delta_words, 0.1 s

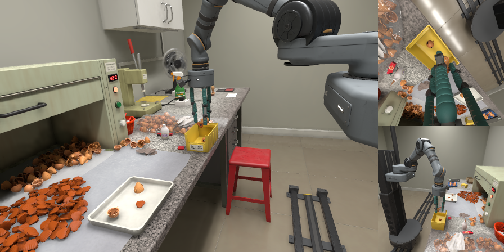R 37 283 907, 0 100 0, 95 0 -31, 46. Base. Camera 1163, -2 32 95, 100 7 0

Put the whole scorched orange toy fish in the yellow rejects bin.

R right 6 down 13 away 9 cw 1 close 1
